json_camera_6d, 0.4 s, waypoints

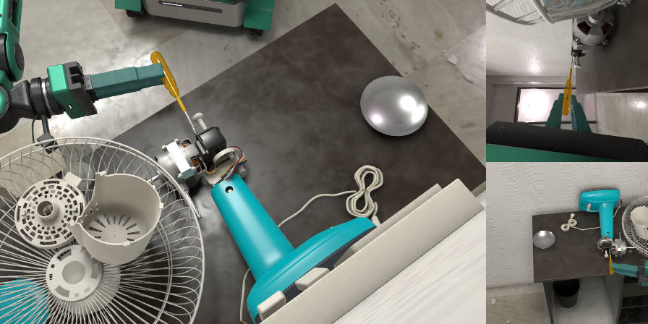R -146 -149 930, 97 -22 12, -7 23 97, 17. Camera 901, 0 -35 -94
{"arm": {"position": [-0.146, -0.149, 0.930], "rotation": [0.245, 0.946, -0.211, -0.066, 0.234, 0.970], "gripper": 0.017}}

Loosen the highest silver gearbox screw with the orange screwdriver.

{"arm": {"position": [-0.147, -0.145, 0.929], "rotation": [0.247, 0.944, -0.219, -0.057, 0.240, 0.969], "gripper": 0.000}}
